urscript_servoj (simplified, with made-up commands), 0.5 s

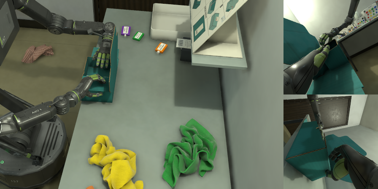R joints 30 50 -51 102 -33 13 47, 526 -113 884, 76 39 -52, -2 82 58, 39, tips 12 19 124, 21 74 125, 4 72 125, -12 69 122, -28 71 109. L joints 33 17 -13 63 93 -90 -79, 491 103 809, -9 -57 -82, -8 82 -56, 28, tips 51 -105 74, 27 -143 97, 4 -153 102, -18 -145 97, -40 -125 82. Torso joints 394. Base. Camera 746 -1184 2028, -2 68 -74, 100 7 4
right: servoj([0.5169, 0.8747, -0.8822, 1.7738, -0.5801, 0.2334, 0.8213])
right: rq_move(150)
right: set_thumb([0.012, 0.019, 0.124])
right: set_index([0.021, 0.074, 0.125])
right: set_middle([0.004, 0.072, 0.125])
right: set_ring([-0.012, 0.069, 0.122])
right: set_little([-0.028, 0.071, 0.109])
left: servoj([0.5792, 0.3000, -0.2193, 1.0928, 1.6221, -1.5682, -1.3816])
left: rq_move(180)
left: set_thumb([0.051, -0.105, 0.074])
left: set_index([0.027, -0.143, 0.097])
left: set_middle([0.004, -0.153, 0.102])
left: set_ring([-0.018, -0.145, 0.097])
left: set_little([-0.040, -0.125, 0.082])
set_torso([0.394])
set_base([0.000, 0.000, 0.0000])

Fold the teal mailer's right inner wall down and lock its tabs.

right: servoj([1.1879, 0.9402, -1.7133, 1.8565, -0.6478, -0.1032, 1.0061])
right: rq_move(179)
right: set_thumb([0.015, 0.021, 0.124])
right: set_index([0.021, 0.075, 0.125])
right: set_middle([0.004, 0.073, 0.125])
right: set_ring([-0.013, 0.069, 0.122])
left: servoj([0.5882, 0.2935, -0.2315, 1.0454, 1.6120, -1.5772, -1.3666])
left: set_index([0.026, -0.143, 0.097])
left: set_little([-0.042, -0.124, 0.080])
set_base([0.000, 0.000, -0.0002])
